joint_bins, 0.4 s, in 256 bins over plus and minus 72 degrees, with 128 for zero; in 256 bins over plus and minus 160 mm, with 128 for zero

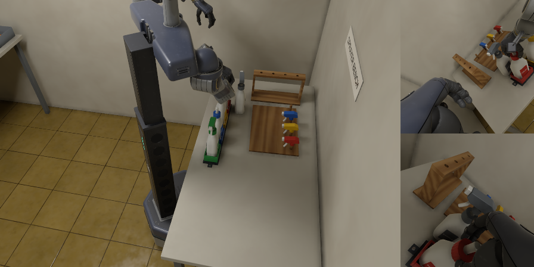R joints -48 47 -43 58 -6 -107 105, 365 193 202, 0 0 -100, 88 -48 0, 32, tips 15 23 124, 23 69 125, 6 70 125, -10 43 56, -22 42 51. L joints 96 96 -89 75 130 -80 -73, 381 498 415, 0 1 -100, -65 76 0, 49, tips 15 -15 124, 23 -78 126, 6 -79 125, -10 -40 66, -22 -40 59. Torso joints 701. Base. Camera -326 -1173 1331, 26 66 -71, 92 -39 -3

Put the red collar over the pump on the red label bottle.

129 127 127 130 128 129 125 97 127 114 130 128 136 129 128 135 129 128 128 128 128 128 128 128 128 128 128 128 128 128 130 128 128 128 128 128 128 128 128 128 128 128 128 128 128 128 128 128 128 128
